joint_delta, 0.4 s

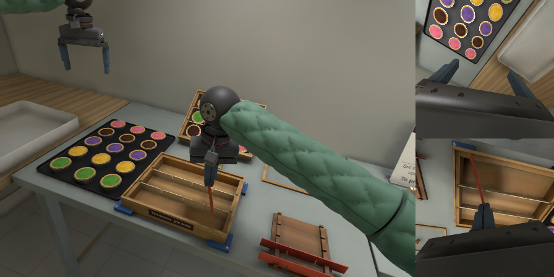R joints 87 81 -74 130 98 -101 47, 541 -426 95, -1 0 -100, -5 100 0, 1. L joints 112 18 -95 75 109 -96 57, 867 -30 252, 0 0 -100, 0 100 0, 110. Torso joints 456. Camera 82 -356 513, 84 -9 -53, -4 -99 11

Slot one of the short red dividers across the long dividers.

R532417467485501505740499 L502500501499501499500500 T498
